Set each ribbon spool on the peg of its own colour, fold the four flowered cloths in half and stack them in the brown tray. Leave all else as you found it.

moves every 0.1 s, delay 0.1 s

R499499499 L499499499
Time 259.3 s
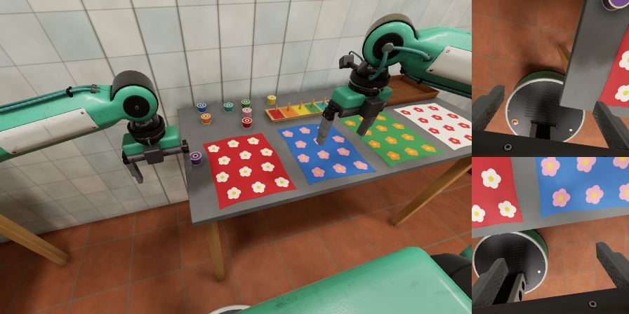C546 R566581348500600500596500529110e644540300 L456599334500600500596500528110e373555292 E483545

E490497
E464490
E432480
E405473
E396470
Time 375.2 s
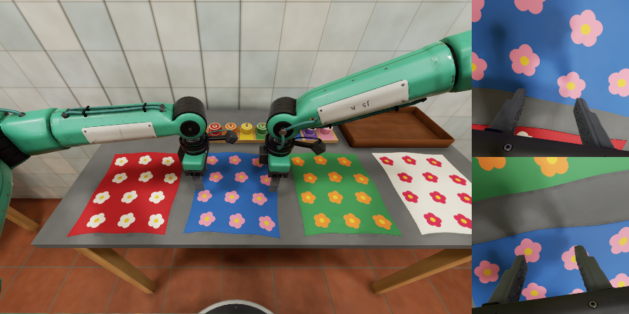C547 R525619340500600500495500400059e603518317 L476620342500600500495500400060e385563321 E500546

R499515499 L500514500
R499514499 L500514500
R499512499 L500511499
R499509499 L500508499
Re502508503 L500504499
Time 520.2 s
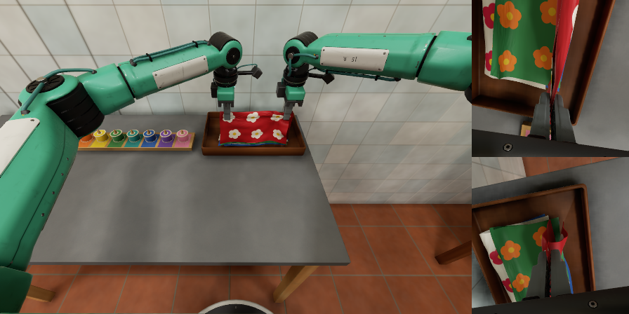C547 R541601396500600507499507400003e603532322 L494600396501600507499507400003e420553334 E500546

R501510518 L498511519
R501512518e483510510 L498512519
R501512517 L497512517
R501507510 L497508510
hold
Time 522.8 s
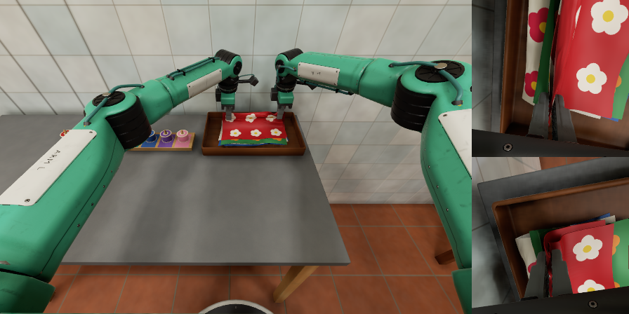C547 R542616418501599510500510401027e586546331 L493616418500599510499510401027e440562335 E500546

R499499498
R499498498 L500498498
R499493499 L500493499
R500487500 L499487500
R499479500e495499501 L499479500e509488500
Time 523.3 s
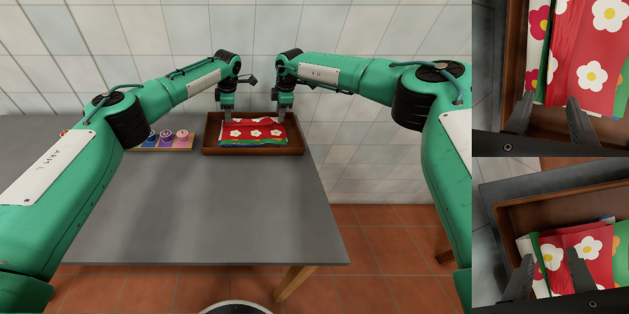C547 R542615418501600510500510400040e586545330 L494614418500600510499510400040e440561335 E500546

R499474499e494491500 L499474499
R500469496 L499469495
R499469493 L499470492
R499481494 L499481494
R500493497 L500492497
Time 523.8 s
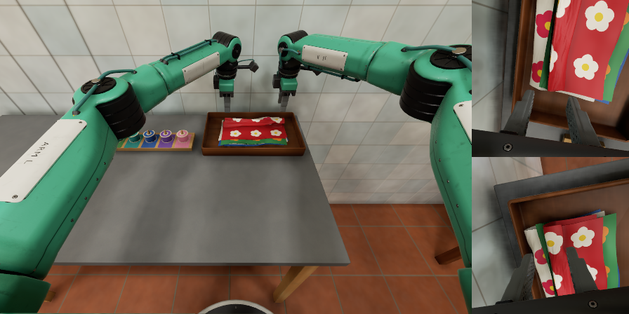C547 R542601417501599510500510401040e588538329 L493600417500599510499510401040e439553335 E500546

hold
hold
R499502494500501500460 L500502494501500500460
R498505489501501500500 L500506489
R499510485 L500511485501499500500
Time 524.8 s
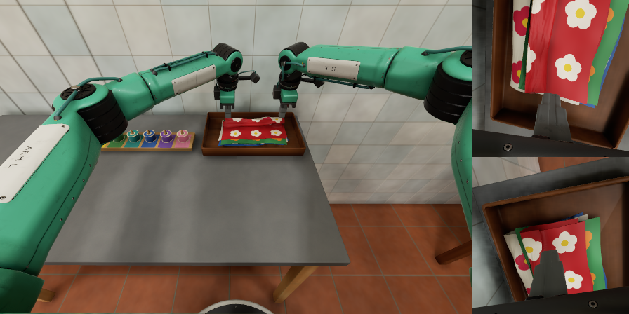C547 R541612407500599514499514401000e597540326 L494612408499599514499514401000e426560335 E500546

R500523494501500500500 L500523493501500499500
R500523496 L500522496
R500520499 L499519498
R499513500 L499514500
R499506500 L500506500
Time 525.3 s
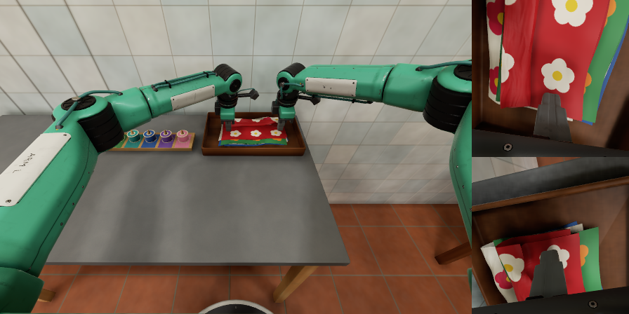C547 R542623406500599514499514401000e598545327 L494622406500599515500515401000e425565334 E500546

R500501499
hold
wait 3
R500498499
hold
R500498499
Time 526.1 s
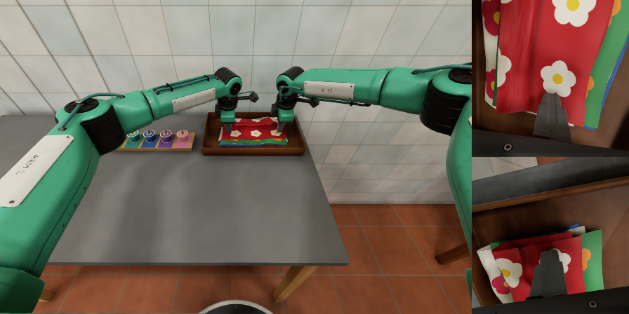C547 R542624406500599514499514401000e598545327 L494624406500599515500515401000e425565334 E500546

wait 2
R499498503501500500500 L499500502
R499498507 L499502505
R499498509501500500500e489502504 L499502507
R500498508502500500500 L499500508
R500496508503500500500 L500498508502500500500
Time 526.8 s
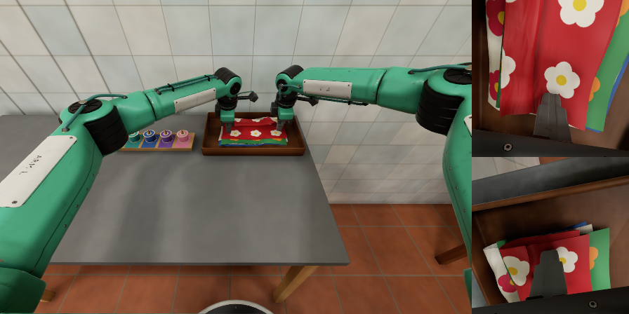C547 R542623409500599515499515401000e596544328 L494624409500599515500515401000e428565335 E500546

R500495508504500500500 L500497508504501501500
R499494508505500500500 L500495508505501500500
R499493508506500500500 L499493508506500500500
R499493508506500499500 L499492507506499500500
R500493507506500499500 L500492506506500500500
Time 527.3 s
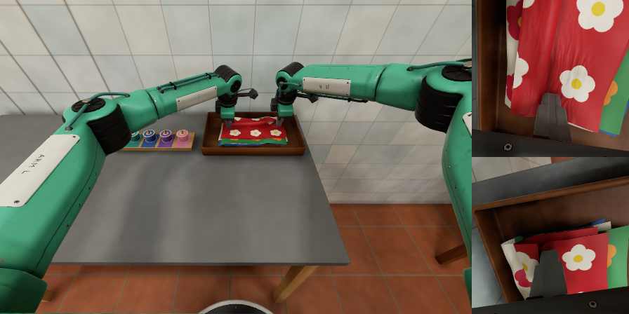C547 R542621414500597524499524403000e595543328 L494622414500598522499522402000e428564335 E500546

R500495505 L500494504504500500500
R500497501 L499497501502500500500
hold
hold
hold
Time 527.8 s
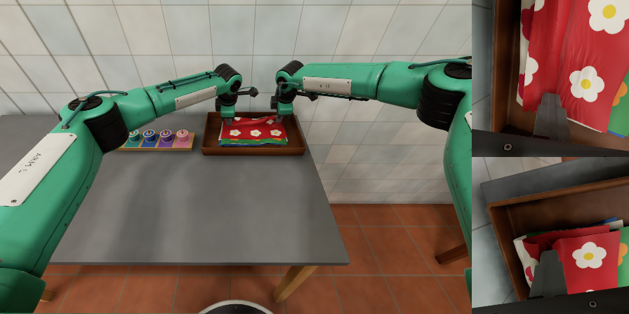C547 R542620416501596528499528404000e595543328 L494621415500596527499527404000e427564335 E500546

R500497502503499501500 L500494499
R500495505505499501500 L500490498500500499500
R501494507506500500500 L500488495e500493501
R500495507505500500500 L499491493
R500496508505500500500 L499495490499500500500
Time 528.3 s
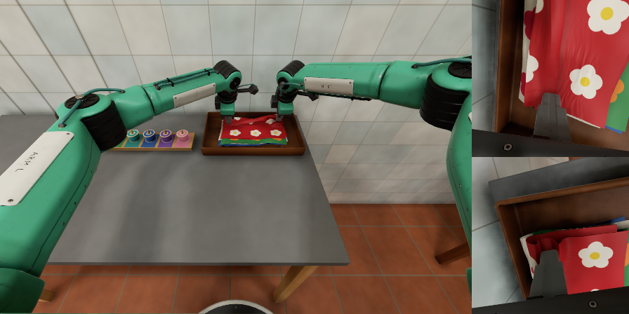C547 R542618419500594535500535406000e596542327 L494617414500596527499527404000e426561335 E500546

R500497508505500500500 L499500488498500500500
R499498508505500500500 L500503488497500500500
R500499508504500500500 L500505490496500500500
L500504493
hold
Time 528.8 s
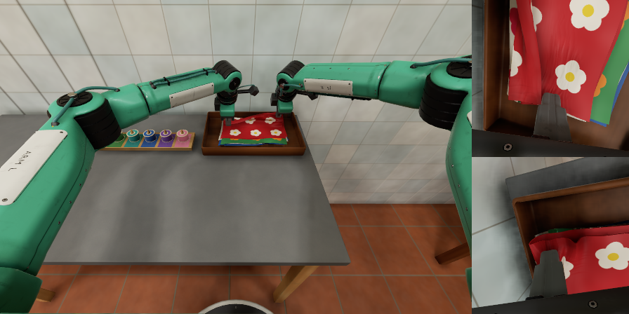C547 R542618424500591541499541409000e596543327 L494619409500598522499522402000e424562334 E500546

R499498499
hold
L500500499
L503504498498500500500
L506508498497500500500
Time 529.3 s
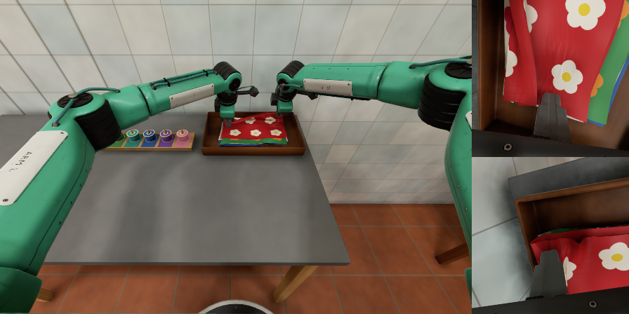C547 R542617424500591541499541409000e595543328 L494619409500598522499522402000e425562335 E500546

L508509499497500500500
L507508501497500500500
L504504505
L501500508501500500500
L500496509504500500500
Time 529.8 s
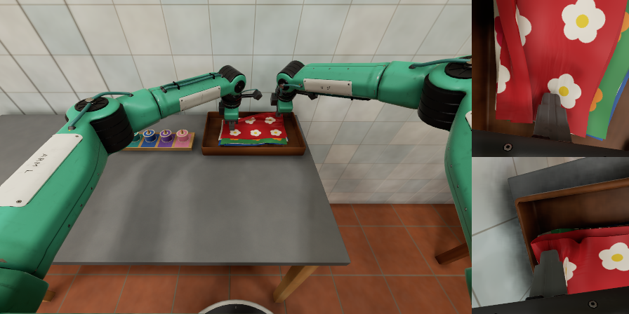C547 R542617424500591541499541409000e595543327 L497623411500598517499517402000e431565335 E500546

L499494508505500500500
L499493509506500500500
L500492509507500500500
L500492508507500500500
L499492508507500500500
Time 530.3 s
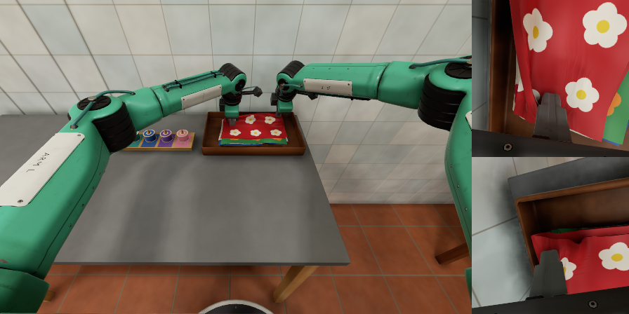C547 R542617424500591541499541409000e595543327 L498620416500596527499527404000e431563335 E500546

L499492508506500500500
L499493508506500500500
L500495508506500500500
L500496508506500500500e503498500
L500497508504500500500e505498499
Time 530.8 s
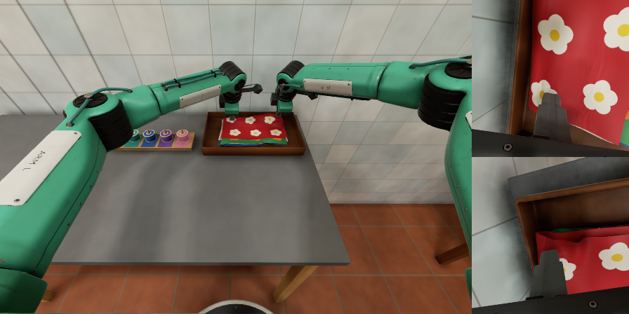C547 R542617424500591541499541409000e595543327 L497617421500593537499537407000e430562335 E500546

L499497507503500500500
L499498504
hold
hold
hold
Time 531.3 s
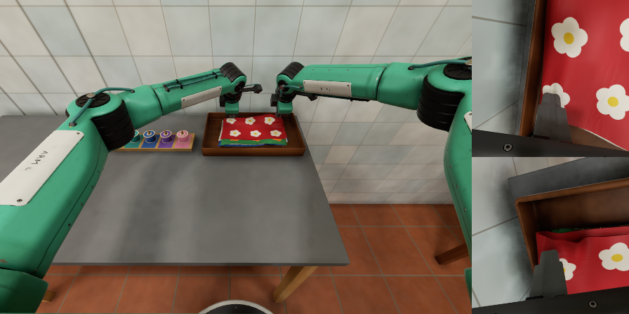C547 R542618424500591541499541409000e595543328 L497618424500591541499541409000e431562335 E500546

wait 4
R500492499500500499500 L499492499
R499485498499500499540 L499483498500500500540
R499475497498500499540 L498474496498500499540
R499470495497500500540 L496468494497500499540
R499468491495500500540 L492467491496500500540
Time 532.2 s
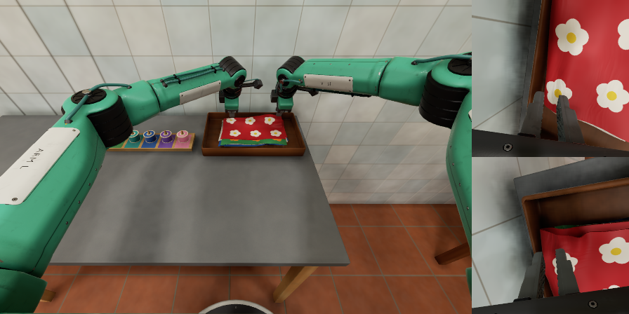C547 R542611423501592539500539408036e595539327 L497610423501592539500539408038e430558335 E500546

R499470487494500500536 L490470487494500500534
R500472483493500500500 L487472483493500500500e491486498
R500474480493500500500 L485476481493500500500e489486498
R499479481493501500500 L486480482494500500500
R499486485495500500500 L489487486495500500500
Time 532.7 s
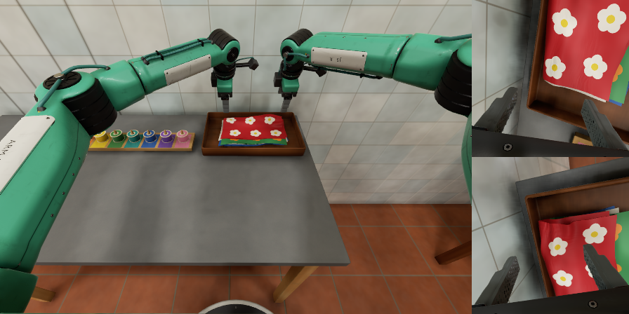C547 R542596415500596529500529404080e597532324 L491595416501596529499529404080e423549334 E500546

R500493492497500500500 L495494492496500500500
hold
R500499499 L500499499
hold
R499499497500500500530 L498498497500500500530
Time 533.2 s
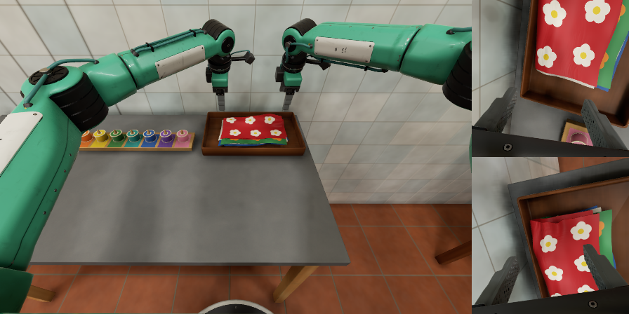C547 R542594413500597525500525403080e597531324 L489593413501597524499525403080e422549334 E500546

R501498489 L496498489
R502497479499500500500e511493493 L493498479
R504496465498500500500e519490488 L488497467499500500500
R505496456497500500500e524490485 L484496458497500500500
R506497452497500500500e526492483 L483496454497500500500
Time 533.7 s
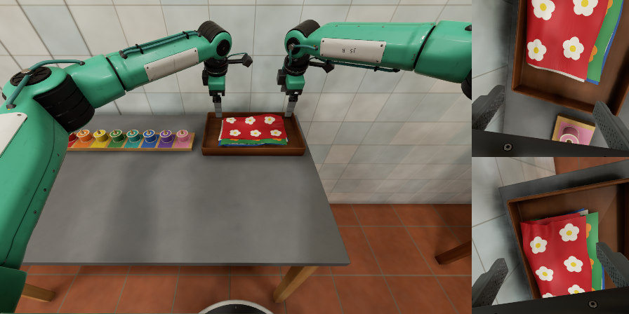C547 R543593402500597523500523403110e606526318 L485593403500597524499524403110e410548331 E500546

R506497451497500500500e525492482 L483496453497499500500
R506497451497500500500 L483497453497499500500
R506496451497500500500 L483496453496500500500
R506496451496500500500 L484496453e473497487
R506497453496500500500 L484497455497500500500
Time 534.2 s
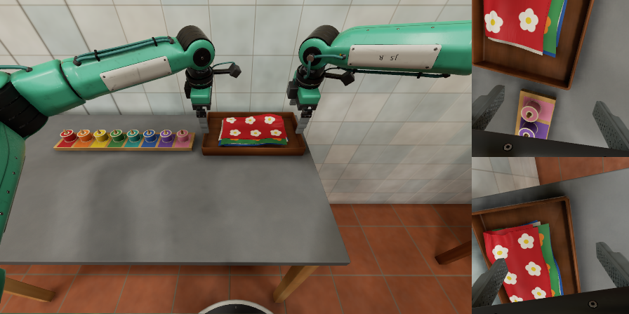C547 R547591374500598518500518402110e620522308 L475591376500598519500519402110e392548324 E500546

R504497461497500500500 L487497463497500500500
R503498472 L490498473
R502499485 L495499485498500500500
hold
R499500499499500500500
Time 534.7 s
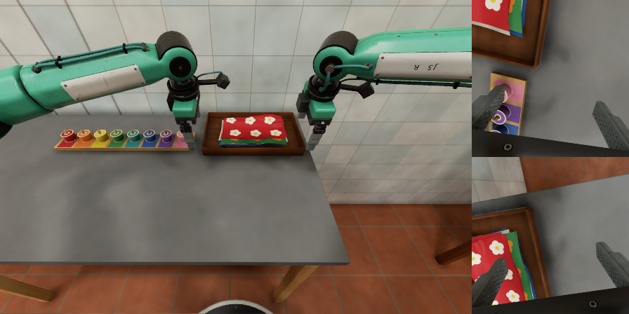C547 R549590362501599516500516401110e626522303 L471590364500599516500516401110e385548320 E500546

R499499499
hold
hold
R500499499
hold
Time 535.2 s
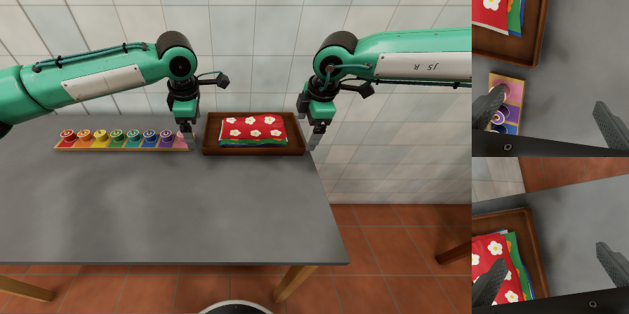C547 R548590362501599515500515401110e625522303 L471590364500599515500515401110e385548320 E500546

hold
hold
hold
hold
hold
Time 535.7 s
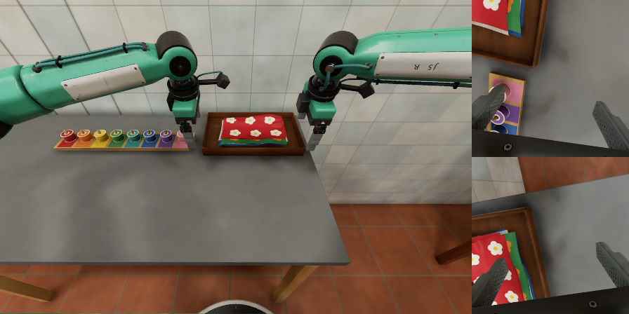C547 R549591362501599515500515401110e625522303 L471590364500599515500515401110e385548320 E500546

hold
hold
hold
hold
hold
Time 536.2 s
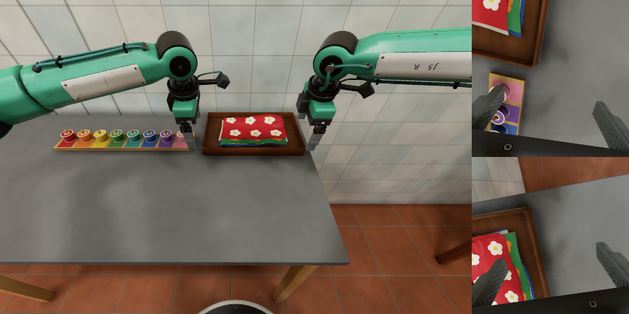C547 R549591362501599515500515401110e625522303 L471590364500599515500515401110e385548320 E500546

done
